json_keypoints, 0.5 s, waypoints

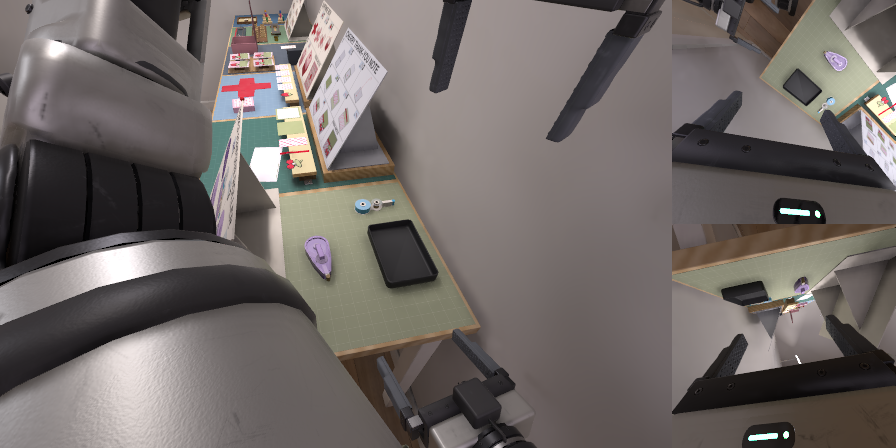R 270 102 131, 29 88 -37, -95 31 0, 110. L 360 183 434, 0 0 -100, 0 100 0, 110. Base. Head 53 47. Camera 88 64 542, 42 55 -73, 80 -61 0
{"right": {"points": [235.5, -4.0, 175.0, 332.2, 81.5, 130.5, 208.8, 122.4, 130.8]}, "left": {"points": [359.7, 182.9, 553.6, 359.7, 247.9, 433.6, 359.7, 117.9, 433.6]}, "base": [0.0, 0.0, 0.000], "head": [0.921, 0.814]}

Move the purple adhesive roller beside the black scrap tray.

{"left": {"points": [349.1, 199.0, 499.2, 348.1, 242.4, 379.7, 368.9, 160.8, 379.5]}}
